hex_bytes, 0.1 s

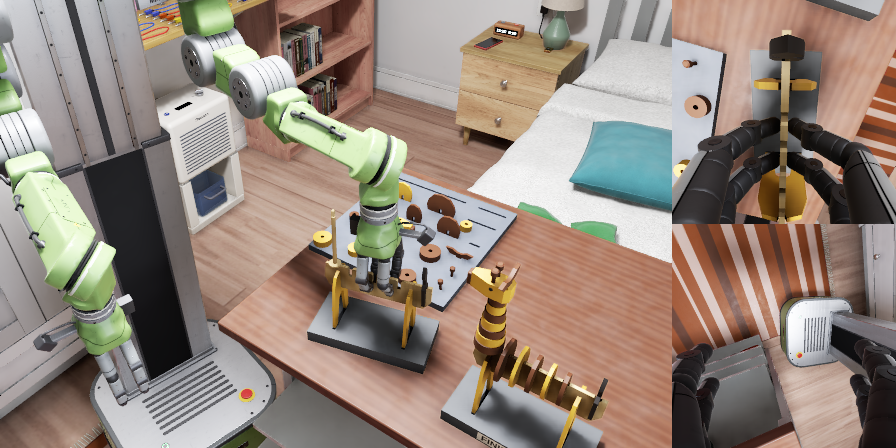R -389 764 628, -14 97 18, -61 -23 76, 126, tips 18 -74 147, 18 74 147, -18 74 147, -18 -74 147. L 59 717 743, 4 100 -1, -38 1 -93, 4, tips 18 10 146, 18 -10 147, -18 -10 146, -18 10 146. Base. Camera 855, -2 62 79, 100 3 0

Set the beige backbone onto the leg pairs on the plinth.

8008008008008008000008008008008008008008008008008008008008077FF7B2800800800E808008308028007D37FC8007D3802800831801800800800
